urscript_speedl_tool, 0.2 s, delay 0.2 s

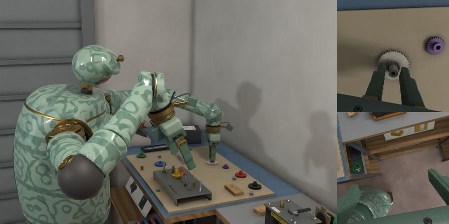R 37 364 978, 39 91 14, 34 0 -94, 110. L 205 635 1704, 1 100 0, 9 0 -100, 23. Base. Camera 680, 0 24 97, 100 0 0

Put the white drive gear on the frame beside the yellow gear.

speedl(in_tool([0.000, 0.000, 0.000, 0.00, 0.00, 0.00]), a=5) # right
rq_move(0) # right
speedl(in_tool([0.000, 0.000, 0.000, 0.00, 0.00, 0.00]), a=5) # left
rq_move(254) # left
set_base([0.000, 0.000, 0.00])
